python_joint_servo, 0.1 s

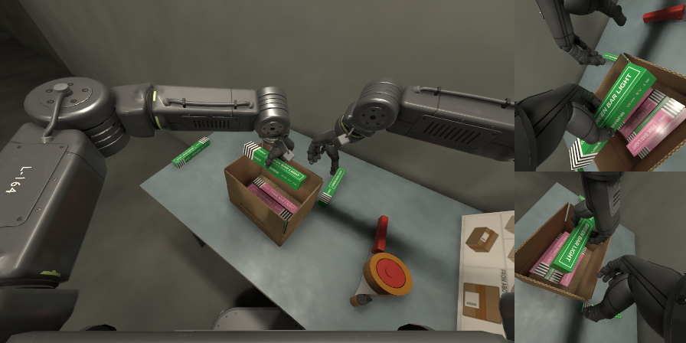R joints 101 56 -98 117 86 -68 30, 469 -174 267, -23 -12 -96, 81 52 -26, 56, tips 13 5 105, 18 73 106, 3 74 106, -11 74 102, -23 75 92. L joints 98 14 -98 97 74 -70 32, 496 -48 250, 0 33 -95, -63 74 25, 28, tips 13 -17 105, 18 -58 106, 3 -57 105, -10 -56 102, -24 -54 92. Torso joints 739. Base. Head 0 50. Camera 132 -1 645, 64 0 -77, 0 -100 0
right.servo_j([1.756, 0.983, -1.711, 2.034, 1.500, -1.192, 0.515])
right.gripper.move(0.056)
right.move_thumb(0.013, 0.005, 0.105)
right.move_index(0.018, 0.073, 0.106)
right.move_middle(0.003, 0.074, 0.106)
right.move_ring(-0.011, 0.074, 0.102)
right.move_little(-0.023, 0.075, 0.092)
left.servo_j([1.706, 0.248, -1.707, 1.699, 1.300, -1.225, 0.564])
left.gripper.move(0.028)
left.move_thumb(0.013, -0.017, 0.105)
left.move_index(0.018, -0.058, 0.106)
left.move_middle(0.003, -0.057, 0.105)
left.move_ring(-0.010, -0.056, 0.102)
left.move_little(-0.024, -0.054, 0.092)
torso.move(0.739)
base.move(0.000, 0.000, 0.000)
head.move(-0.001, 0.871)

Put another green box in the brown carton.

right.move_thumb(0.013, 0.004, 0.104)
right.move_index(0.018, 0.074, 0.106)
right.move_middle(0.004, 0.074, 0.106)
right.move_little(-0.023, 0.076, 0.092)
left.servo_j([1.686, 0.246, -1.714, 1.688, 1.298, -1.206, 0.533])
left.gripper.move(0.013)
left.move_thumb(0.013, -0.031, 0.102)
left.move_index(0.018, -0.051, 0.104)
left.move_middle(0.003, -0.055, 0.105)
left.move_ring(-0.010, -0.053, 0.101)
